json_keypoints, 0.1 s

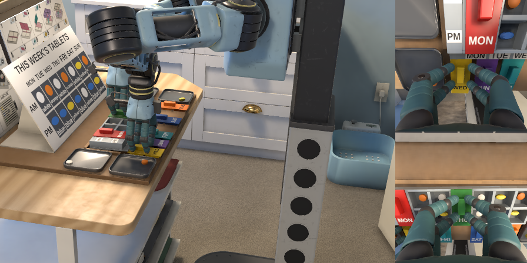R 414 5 839, -1 0 -100, 3 -100 0, 8, tips 18 -11 130, 19 13 130, -19 12 130, -19 -11 130. L 309 154 818, 0 0 -100, 2 -100 0, 22, tips 19 19 131, 19 -19 131, -19 -19 131, -19 19 131. Base. Camera -84 1421 1492, 17 -88 -43, -98 -21 3
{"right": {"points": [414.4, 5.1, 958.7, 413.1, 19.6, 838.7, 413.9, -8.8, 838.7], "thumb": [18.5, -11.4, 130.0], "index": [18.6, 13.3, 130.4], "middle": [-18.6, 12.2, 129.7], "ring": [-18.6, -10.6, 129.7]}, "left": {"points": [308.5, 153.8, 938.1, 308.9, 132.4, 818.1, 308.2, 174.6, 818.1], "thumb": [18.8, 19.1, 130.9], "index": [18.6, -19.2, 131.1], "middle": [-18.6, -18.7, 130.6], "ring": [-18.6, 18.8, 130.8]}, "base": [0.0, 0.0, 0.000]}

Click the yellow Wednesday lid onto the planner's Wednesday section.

{"right": {"points": [415.0, 4.8, 955.5, 414.9, 15.0, 835.6, 415.3, -5.0, 835.5], "thumb": [19.0, -0.5, 125.6], "index": [18.6, -4.4, 122.7], "middle": [-18.6, -4.4, 122.5], "ring": [-17.6, 6.9, 121.3]}, "left": {"points": [308.4, 153.8, 938.1, 308.8, 132.6, 818.1, 308.1, 174.5, 818.0], "thumb": [18.8, 18.8, 130.9], "index": [18.6, -19.7, 131.0], "middle": [-18.6, -19.1, 130.8], "ring": [-18.6, 18.9, 130.8]}, "base": [0.0, 0.1, 0.000]}
